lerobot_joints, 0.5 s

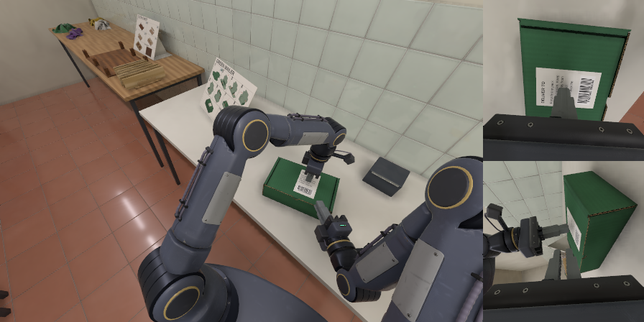R joints -20 47 -19 147 -21 -88 86, 428 -65 126, 86 49 -16, -18 1 -98, 8. L joints -24 56 4 67 -23 68 -56, 550 -15 100, 0 0 -100, -100 5 0, 0. Torso joints 452. Base. Camera 44 33 684, 61 28 -74, 42 -91 0
{"right_j1.pos": -20.5, "right_j2.pos": 47.4, "right_j3.pos": -19.3, "right_j4.pos": 146.8, "right_j5.pos": -21.2, "right_j6.pos": -88.2, "right_j7.pos": 86.3, "right_grip.pos": 7, "left_j1.pos": -23.8, "left_j2.pos": 56.1, "left_j3.pos": 4.1, "left_j4.pos": 66.6, "left_j5.pos": -23.1, "left_j6.pos": 68.4, "left_j7.pos": -55.8, "left_grip.pos": 0, "t1.pos": 451.6, "forward.pos": 0.0, "left.pos": 0.0, "turn_left.pos": 0.0}

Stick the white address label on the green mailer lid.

{"right_j1.pos": -20.4, "right_j2.pos": 47.5, "right_j3.pos": -19.2, "right_j4.pos": 146.6, "right_j5.pos": -21.2, "right_j6.pos": -88.3, "right_j7.pos": 86.3, "right_grip.pos": 8, "left_j1.pos": -23.7, "left_j2.pos": 56.2, "left_j3.pos": 3.9, "left_j4.pos": 69.0, "left_j5.pos": -23.3, "left_j6.pos": 66.2, "left_j7.pos": -55.0, "left_grip.pos": 0, "t1.pos": 451.6, "forward.pos": 0.0, "left.pos": 0.1, "turn_left.pos": 0.0}
